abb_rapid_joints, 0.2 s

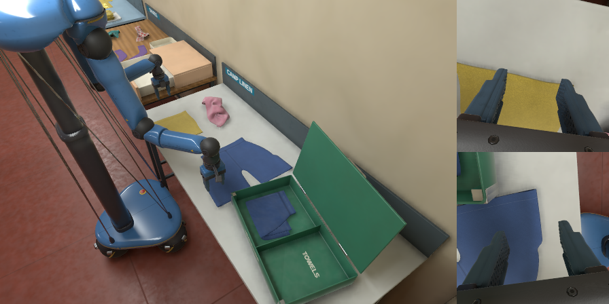R joints 60 10 88 0 -99 -145, 291 -582 132, 0 0 -100, -100 9 0, 60. L joints -4 -3 105 0 -101 -89, 414 192 133, 0 -1 -100, 100 -5 0, 60. Torso joints 830. Base. Camera -76 -1293 1111, 38 60 -70, 82 -57 -4
T_ROB_R: MoveAbsJ [60.1,10.5,88.2,-0.1,-98.6,-145.2], vmax, fine, tool0;
T_ROB_R: g_MoveTo 60.0;
T_ROB_L: MoveAbsJ [-3.8,-3.5,104.8,0.3,-101.2,-89.1], vmax, fine, tool0;
T_ROB_L: g_MoveTo 60.0;
Set_torso [830.3];
Set_base [0.0,0.0,0.0];

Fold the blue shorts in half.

T_ROB_R: MoveAbsJ [59.4,8.9,90.2,0.0,-99.1,-144.5], vmax, fine, tool0;
T_ROB_L: MoveAbsJ [-3.9,-3.5,104.9,0.3,-101.2,-89.0], vmax, fine, tool0;
Set_base [-0.9,-9.1,0.0];
